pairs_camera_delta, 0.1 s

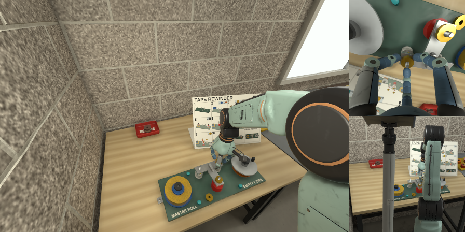R 211 213 644, 0 82 58, -100 3 -4, 34, tips 0 -25 146, 22 12 147, -22 13 147. Base. Camera 619, 0 -81 -58

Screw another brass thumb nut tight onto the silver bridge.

position x=+0 y=+0 z=+0 rotation rx=+0.0 ry=-18.5 rz=-13.3 grip=+1 thumb thumb_x=+0 thumb_y=+0 thumb_z=+0 index index_x=+0 index_y=+0 index_z=+0 middle middle_x=+0 middle_y=+0 middle_z=+0
